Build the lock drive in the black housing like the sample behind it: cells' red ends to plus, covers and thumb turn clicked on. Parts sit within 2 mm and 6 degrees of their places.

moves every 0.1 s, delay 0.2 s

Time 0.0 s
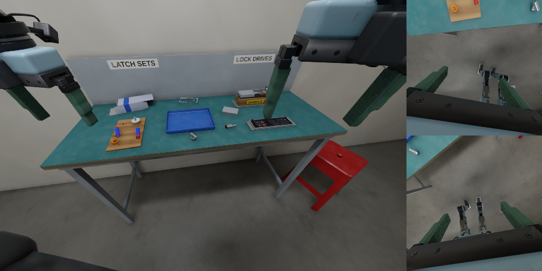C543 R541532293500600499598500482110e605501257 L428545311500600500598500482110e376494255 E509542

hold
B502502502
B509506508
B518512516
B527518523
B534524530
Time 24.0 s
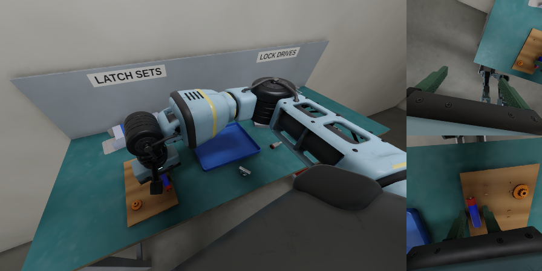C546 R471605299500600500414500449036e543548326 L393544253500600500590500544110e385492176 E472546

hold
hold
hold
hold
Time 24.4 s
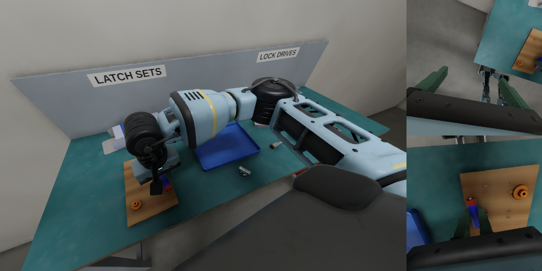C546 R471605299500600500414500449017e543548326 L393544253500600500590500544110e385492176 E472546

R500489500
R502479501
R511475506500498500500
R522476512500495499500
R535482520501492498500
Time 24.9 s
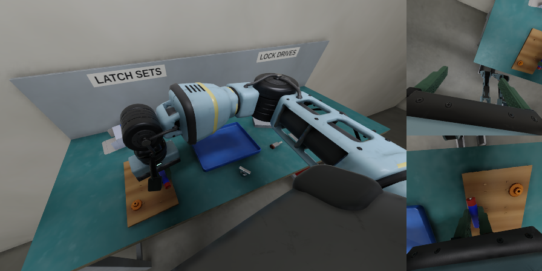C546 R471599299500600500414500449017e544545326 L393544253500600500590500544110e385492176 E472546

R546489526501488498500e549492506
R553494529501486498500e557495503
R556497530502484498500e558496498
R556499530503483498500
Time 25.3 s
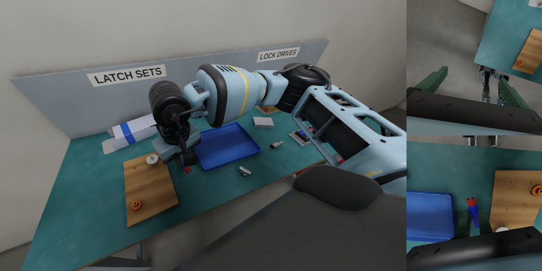C546 R488592308502600501423502437017e559540328 L393543253500600500590500544110e385492176 E472546

R557500529503482497500
R557500528503481497500
R558500527503480497500
R558500525503479498500
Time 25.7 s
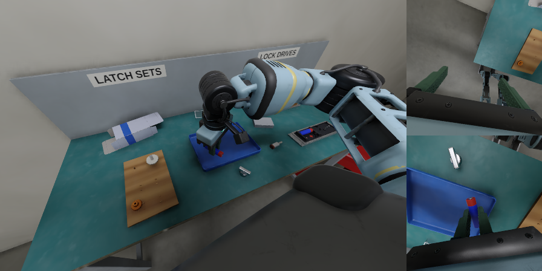C546 R513592321504600506442507419017e585540325 L393544253500600500590500544110e385492176 E472546

R558500524503479498500e555500469
R559500522504479498500e554498463
R560499520504479499500
R560499518503480499500
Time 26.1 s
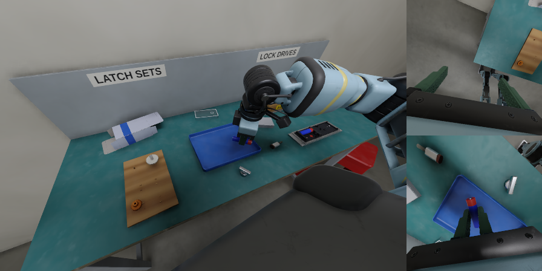C546 R539591332503599512470513405017e611541313 L393543253500600500590500544110e385492176 E472546

R560500517503480499500
R560500516504481499500
R561500514504481500500
R561500513503482500500
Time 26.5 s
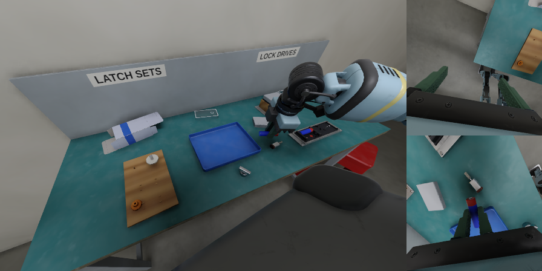C546 R565591339499598518500518402017e631543293 L393543253500600500590500544110e385492176 E472546

R560501512503484500500
R557503512502486500500e513503467
R552504511502488500500e508505476
R543506509502492500500
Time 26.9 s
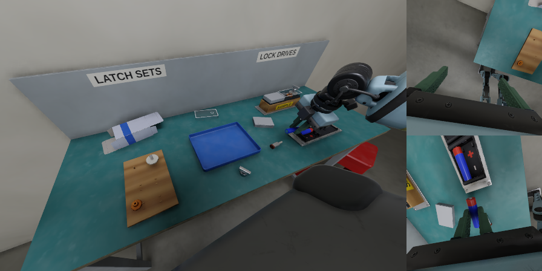C546 R592592345494597522524523406017e641543273 L393543253500600500590500544110e385492176 E472546

R535509507501495500500
R524511505
R515511503
R507506501
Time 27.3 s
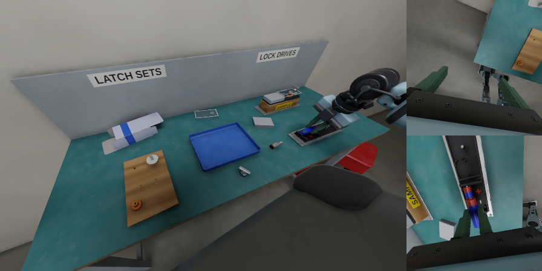C546 R610595349490597523534525409017e644545264 L393544253500600500590500544110e385492176 E472546

hold
R500500500
hold
R500501500
R501503499
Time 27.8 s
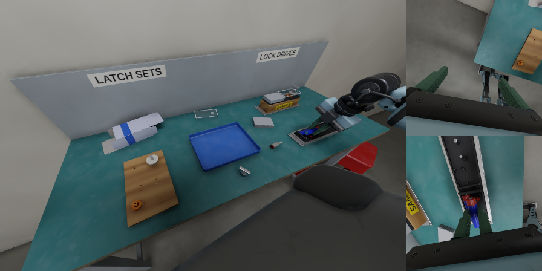C546 R613598349491597523534525409017e644545263 L393544253500600500590500544110e385492176 E472546

R503505498
R502507499
R501508500
R500508500
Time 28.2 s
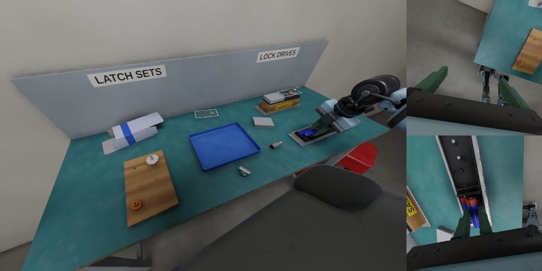C546 R613599348491597523534525409017e644545263 L393544253500600500590500544110e385492176 E472546

R500507500
R500505500
hold
hold
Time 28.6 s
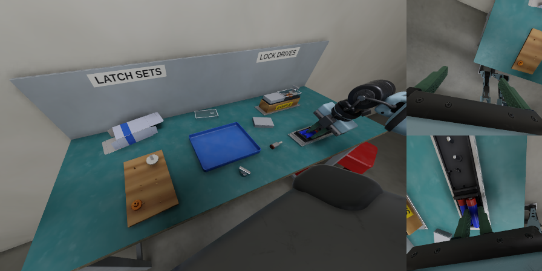C546 R613602349491597523534525409017e644544263 L393544253500600500590500544110e385492176 E472546

R500504500
R500507500
hold
hold
hold
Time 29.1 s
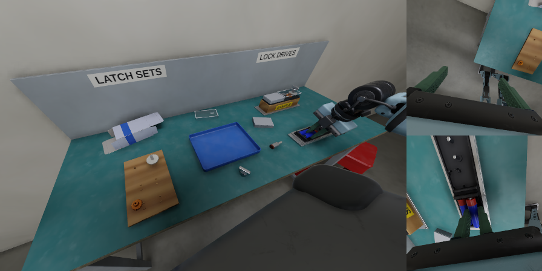C546 R614602349490596525534526410017e645544263 L393544253500600500590500544110e385492177 E472546

R500504500
R500502500499499500510
R500501500499499500507
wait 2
R500500500498500499500
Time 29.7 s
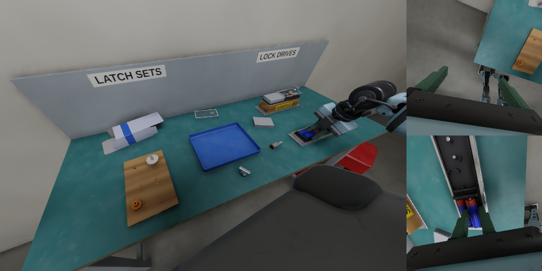C546 R614602348490597524534526410024e644544262 L393544253500600500590500544110e385492176 E472546

R500494499493500497500
R501487498488500495476e494500522
R500489499485500494500e491501529
R499497502485500493500
